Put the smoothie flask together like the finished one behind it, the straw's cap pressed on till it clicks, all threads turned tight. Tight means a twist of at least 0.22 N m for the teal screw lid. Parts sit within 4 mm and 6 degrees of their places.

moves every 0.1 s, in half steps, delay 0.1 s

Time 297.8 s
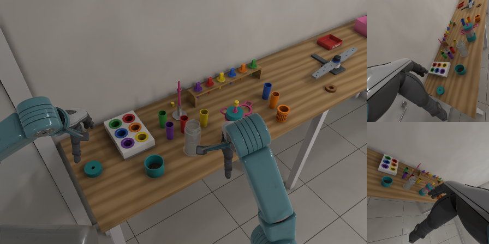C545 R529650379500600501508499600096t515488623i521606624m504606625e550661323 L434651392500600501492501400096t515512623i521394624m504394625e374646359

R500460500e496460496 L500460500e506466492
R500460502e494460496 L500460500e506466492
R500460502e494460496 L500462502e506468494
R500458502e494460496 L500460502e506466492
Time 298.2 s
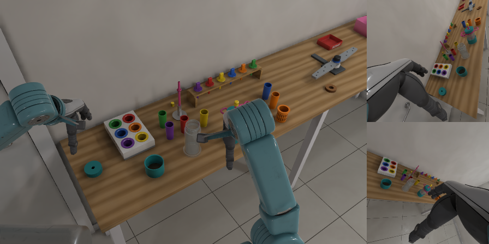C545 R529641379500600501508499600096t515488623i521606624m504606625e549652322 L434642392500600501492501400096t515512623i521394624m504394625e375639357

R500460500e494460498 L500460500e506466492
R500460500e494460498 L502460500e508468492
R500462502e494460498 L500460502e508468494
R500462502e494460498 L500460502e508468494
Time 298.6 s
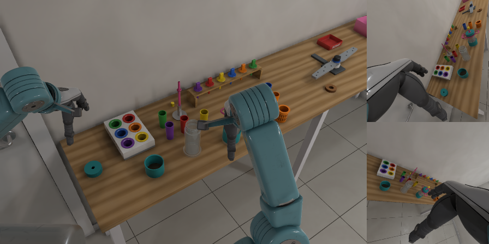C545 R529632379500600500508500600096t515488623i521606624m504606625e548644321 L434633392500600501492501400096t515512623i521394624m504394625e377631356

R500462502e494460498 L500462502e506468494
R500460502e494460500 L500462502e506466492
R502462504e494460500 L502462502e506466492
R502468502e496464498 L502468504e504468496
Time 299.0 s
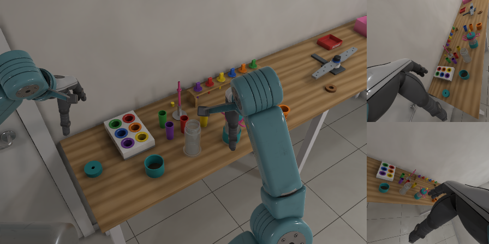C545 R529624380500600501508499600096t515488623i521606624m504606625e546635321 L434625393500600501492501400096t515512623i521394624m504394625e379624354

R500478502e502472498 L500478504498500500500e498474500
R500488502498500500500 L500488504e498486502
R500498504 L500496502
hold
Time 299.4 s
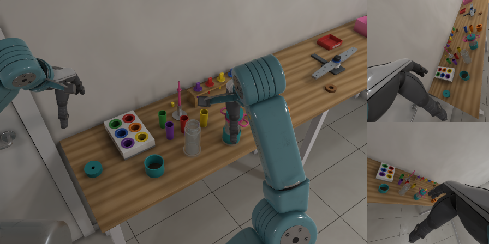C545 R529621380500600500508500600096t515488623i521606624m504606625e547632321 L434622393500600500492500400096t515512623i521394624m504394625e379621354

hold
hold
hold
B500499501
